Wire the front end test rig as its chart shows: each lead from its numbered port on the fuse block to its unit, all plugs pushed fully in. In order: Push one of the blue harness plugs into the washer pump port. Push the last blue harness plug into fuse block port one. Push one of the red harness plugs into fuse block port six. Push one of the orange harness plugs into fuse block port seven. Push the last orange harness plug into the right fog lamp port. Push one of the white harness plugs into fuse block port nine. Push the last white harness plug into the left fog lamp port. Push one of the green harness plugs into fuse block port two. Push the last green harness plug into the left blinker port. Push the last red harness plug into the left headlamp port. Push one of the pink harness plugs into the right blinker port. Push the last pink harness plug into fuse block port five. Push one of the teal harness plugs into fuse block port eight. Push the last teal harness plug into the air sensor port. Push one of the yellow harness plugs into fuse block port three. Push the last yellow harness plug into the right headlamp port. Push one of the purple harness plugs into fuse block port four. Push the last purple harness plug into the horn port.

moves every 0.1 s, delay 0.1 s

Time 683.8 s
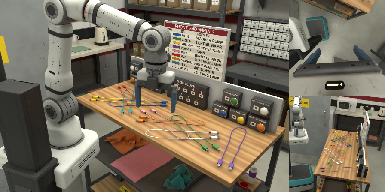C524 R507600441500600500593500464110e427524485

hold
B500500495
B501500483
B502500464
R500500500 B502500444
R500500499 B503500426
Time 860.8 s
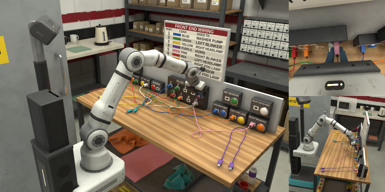C524 R583662607539584538570500429017e485586540

hold
hold
hold
R501500501
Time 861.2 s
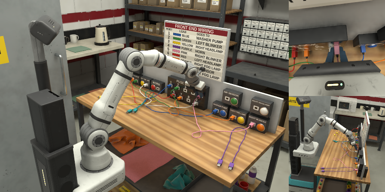C524 R583663607539584539570500429017e484585540

hold
R500500500500500500500
hold
hold
hold
R500500500500500500512
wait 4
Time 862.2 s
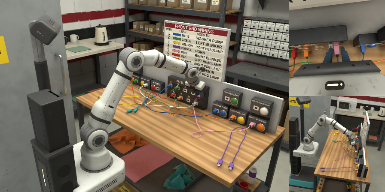C524 R583663607539584539570500429029e484585540

hold
R499496499
R495487496501499499500
R488477492501497499500
R479468488500493499500
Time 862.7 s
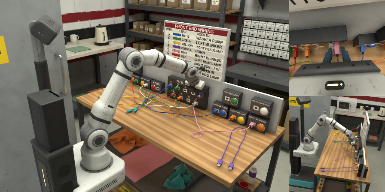C524 R582661606539583539571500429029e483584539

R474470489500488500500
R474480494500484500500
R478492500500481500500
R480500503500481500500
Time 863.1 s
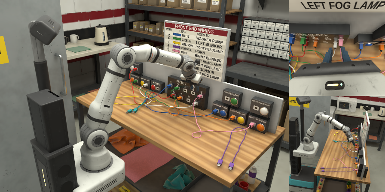C524 R573649602533583545581500441029e474579533

R481502504500481500500
R480503504499481500500
R481503504499481500500
R481503504500481500500
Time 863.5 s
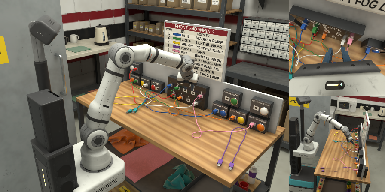C524 R564650603520583552594499466029e473578531

R481503503500481500500
R481504503500481500500
R481503503500481500500
R481503503500481500500
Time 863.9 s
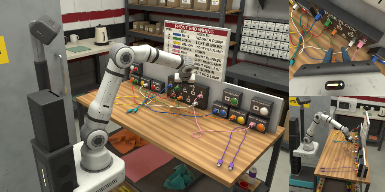C524 R556651605505583555600499494029e474578532

R481503503500481500500
R480503503500481500500
R480503502500481500500
R481503502499481500500
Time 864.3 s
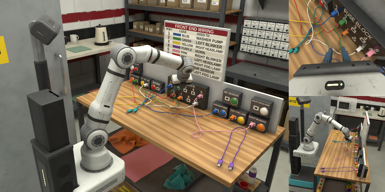C524 R548653606489583554598498522029e475579533

R481504502499481500500
R481504502500481500500
R481503501500481500500
R481502501500481500500
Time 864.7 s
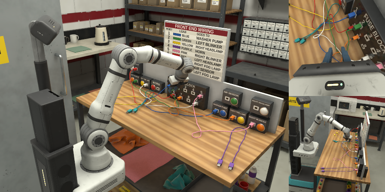C524 R540654607475584549588498548029e476580535

R481503502500481500500
R481503501499481500500
R482503501499481500500
R482503501500481500500
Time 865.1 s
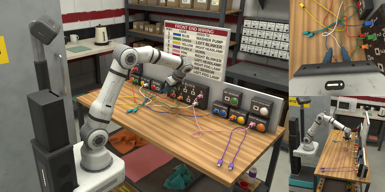C524 R532655607463584540571498570029e478581537

R482503501500481500500
R481503500500481500500
R481504501500481500500
R482504500499481500500
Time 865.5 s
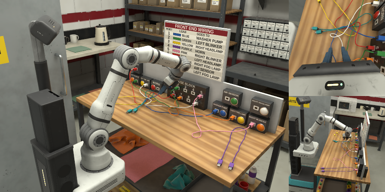C524 R524657607453584527548498587029e478582541

R483503500499481500500
R483503500500481500500
R482503501500481500500
R482503501500481500500
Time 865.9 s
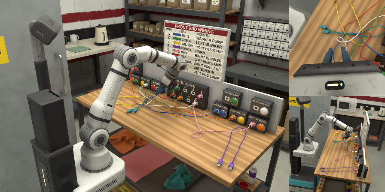C524 R516658607448584513522499597029e477583544

R483503500500481500500
R483503500500481500500
R484503500500482500500
R484503500499482500500
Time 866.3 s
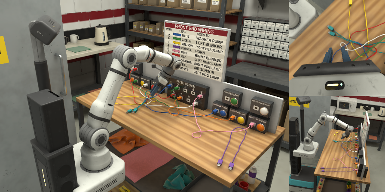C524 R509660607446584498494499600029e476584548

R484503500500481500500
R484503501500481500500
R484503500500481500519
R484503500500481499500
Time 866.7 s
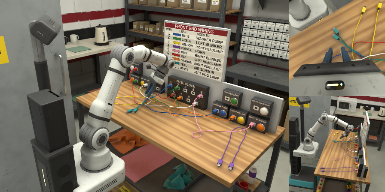C524 R502661607449584483467499594029e473584552

R484504500500481499500
R483508500500481500500
R483515499499483500500
R484524497499486500500
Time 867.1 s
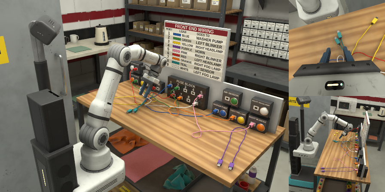C524 R495663607457585469442500581046e469584555

R487527495500490500500
R492524496500494500500
R495516497
R498508499
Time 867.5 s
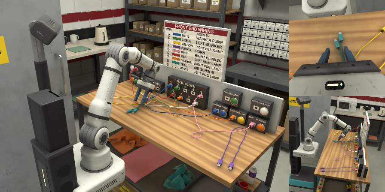C524 R490673605462584462430500571048e467585557

hold
hold
R498502497502502498488
R496505493505505496500
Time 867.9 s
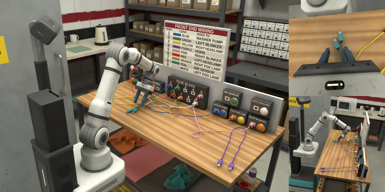C524 R490676605462584462429500571048e467585558

R493510491506506494500
R492513491505505494500
R493515493
R495513495501501499500
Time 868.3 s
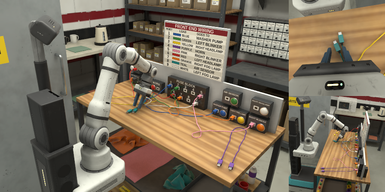C524 R487680602466589471435500576036e463581552

R497508498
hold
hold
R500500499500500500464
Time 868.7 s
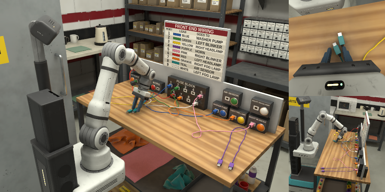C524 R486683601466590472435500576036e463581552

hold
hold
hold
hold
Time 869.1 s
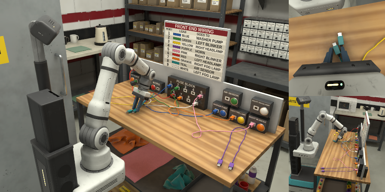C524 R486683600466590472435500576021e463581551

hold
hold
hold
R501489498500504500500
R501478496500508500500
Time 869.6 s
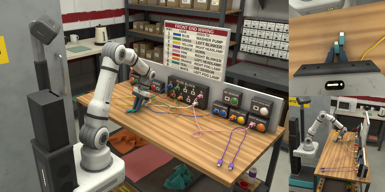C524 R486683600466590472435500576017e463581551

R501469493500512500500
R501467492500516500500
R502475489500518500500
R502485486500518500500
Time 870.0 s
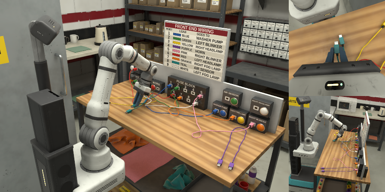C524 R486672598463590478449500586017e460578544

R502493484500519501500
R502494484500519500500
R502495484499519500500
R502495484499518500500
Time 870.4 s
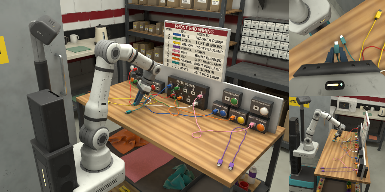C524 R487668592458590490475499597017e457575535

R503495484500518500500
R503494484500519500500
R503494484500519500500
R504495485500519500500
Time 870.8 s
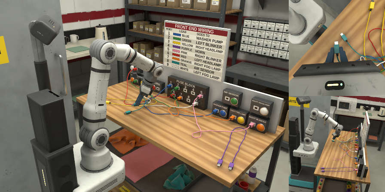C524 R488665585456590501502500600017e453572527

R504495485500519500500
R504495486499518500500
R507495488499518500500
R510496491500519500500
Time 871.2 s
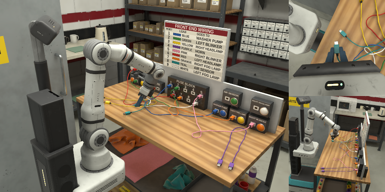C524 R490663579458590513530500595017e448571520

R513497495500519500500
R516497499500519500500
R519497501500519500500
R521497502500519500500
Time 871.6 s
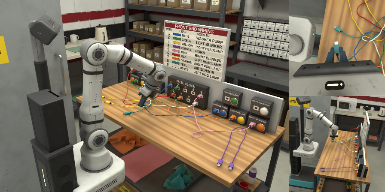C524 R495662577463590524555500584017e446571518

R521497503500519500500
R521497504500519500500
R521497504500519500500
R521497503500519499500
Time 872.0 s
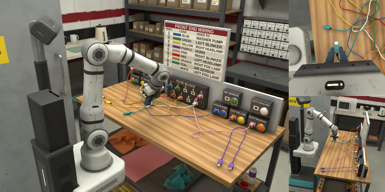C524 R504661578471590534576500565017e447571518

R521497503500518499500
R521497503500518500500
R522498503500519500500
R522498504500519500500
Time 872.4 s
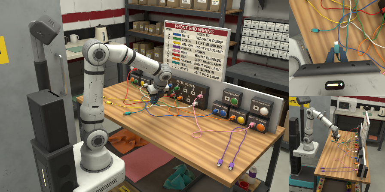C524 R513660580481590540591500542017e448571518

R520499506500519500500
R520500509500519500500
R520501511500519500500
R519502513500519500500
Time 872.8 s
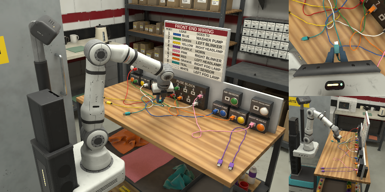C524 R522659582493590544599500515017e449571519

R519503515500519500500
R519504516500519500500
R519505516500519499500
R519504516500519499500
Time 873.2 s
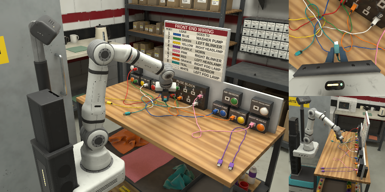C524 R530661589505590544599501487017e453572521

R519504516500519500500
R520505516500519500500
R520507516501518499500
R521509518502518498500
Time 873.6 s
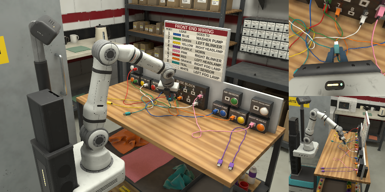C524 R538663596517590540592500460017e457573526

R523515519504517498500
R525519520505516497500
R527521522505514496500
R528521524505511495500
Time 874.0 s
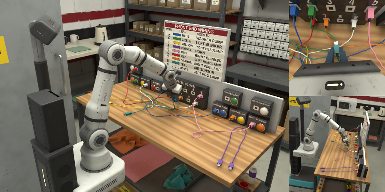C524 R548669604530587539579500438017e464575532

R528519525504507496500
R526515522503504498500
R520510518501502499500
R513506513
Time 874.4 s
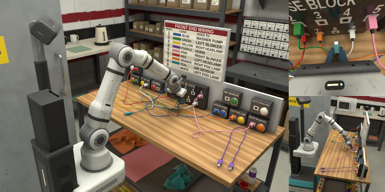C524 R559677614538584539571500430017e474581542

R507503507
hold
R500500500
hold
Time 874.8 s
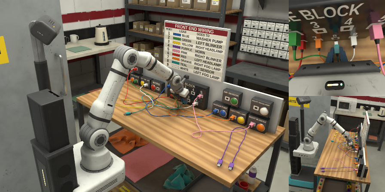C524 R563678618539583539571500429017e478584545

hold
R501499501
R502498503
R503498504
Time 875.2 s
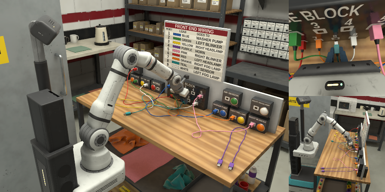C524 R563678618539583539571500429017e478584545

R504499505
R505499505
R505500504
R504500504
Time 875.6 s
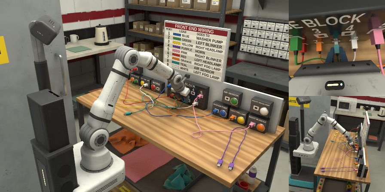C524 R565678620539583539571500429017e479585546

R505500504
R505500505
R505500505
R507501506
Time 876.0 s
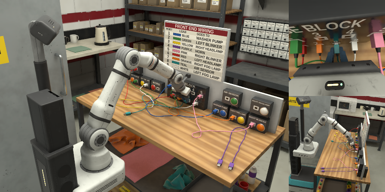C524 R566678621538584539571500429017e480586547

R508501507
R508501508
R501501500500500500500
R501501500501500499500
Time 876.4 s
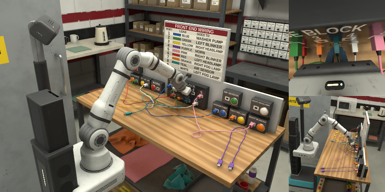C524 R567678622538584538570500429017e481587548

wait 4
R501500500
R500500500
R500500499
hold
hold
R500500499500500499512
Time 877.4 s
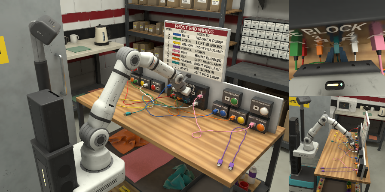C524 R567678622539583539571500429017e480586547

hold
hold
hold
R497494498
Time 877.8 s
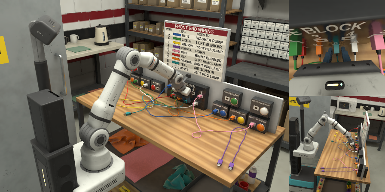C524 R567678622539583539571500429029e480586547

R493485494
R486474490500497500500
R478466486500492500500
R474468486500487501500
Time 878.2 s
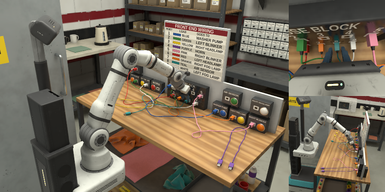C524 R564672620539583540572500430029e476583544

R475479489500484501500
R478491494500482500500
R479497497500480500500
R480499498500480500500
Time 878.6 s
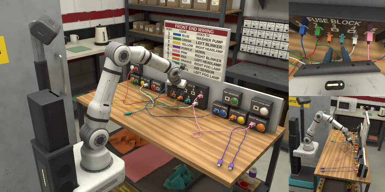C524 R554663615529583547585500448029e469578536

R481500497500481500500
R480500497500481500500
R480500497500480500500
R480501497499480500500
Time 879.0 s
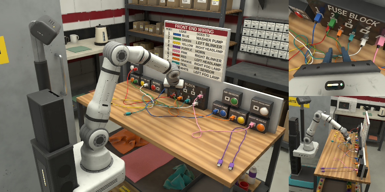C524 R545662613515583554597500474029e467577533

R480500496499481500500
R480499496500481500500
R480500496500481500500
R480501496500481500500
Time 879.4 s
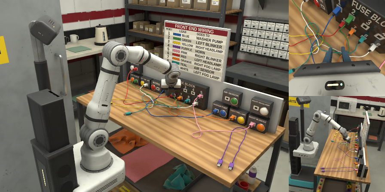C524 R536662612499583555600499502029e467576532

R480500495500481500500
R480499495500480501500
R480500495500480501500
R480501496500481500500
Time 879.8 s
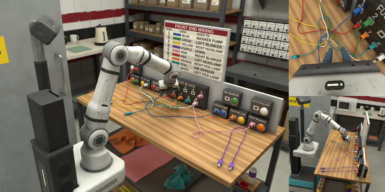C524 R528662610484583553595499530029e467576532

R480500495499481500500
R480500495499481500500
R481500495500481500500
R480500494500480500500
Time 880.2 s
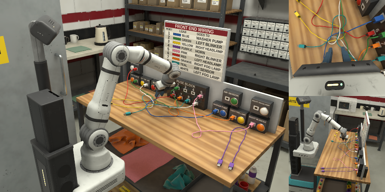C524 R520663608470584545583500556029e467577533

R480500494500480500500
R481500494500481500500
R481500494500481500500
R481500494500481500500
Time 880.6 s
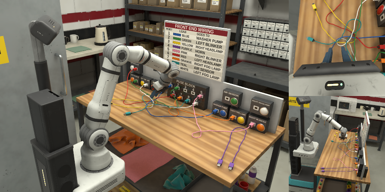C524 R511663605458584535564499577029e467577534

R481500494499481500500
R482500494499481500500
R482500494500481500500
R481500493500481500500
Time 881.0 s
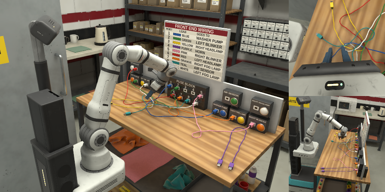C524 R503663602451584522540500592029e467577536

R481500493500481500500
R482500494500480500500
R483500494500480500500
R483500494500481500519
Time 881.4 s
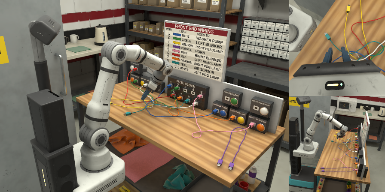C524 R496663599447584507512499599029e465577538

R482500493499481500500
R482502493499481500500
R481505493500481500500
R481513493500483501500
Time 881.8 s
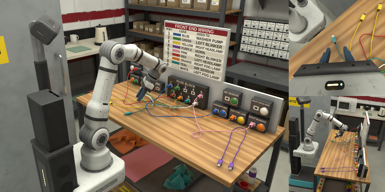C524 R488663596447584491483500599047e462577539

R482523492500486500500
R486527494500490500500
R490522496500495500500
R495514498
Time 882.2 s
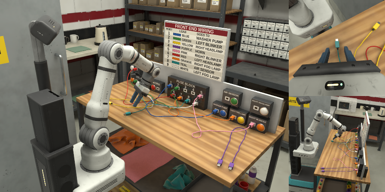C524 R481671593450584480463500593048e461577542

R498506499
hold
hold
R496506499500501500478
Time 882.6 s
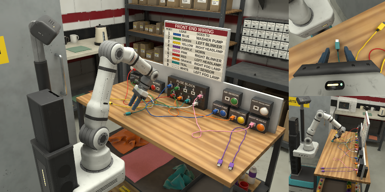C524 R480675593450584479462500592048e461577543

R492512498
R490516497500501500500
R490515496
R492513496
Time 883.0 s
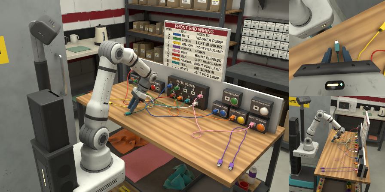C524 R477679592450584480463500593029e461577543

R494510498
R497505499
hold
hold
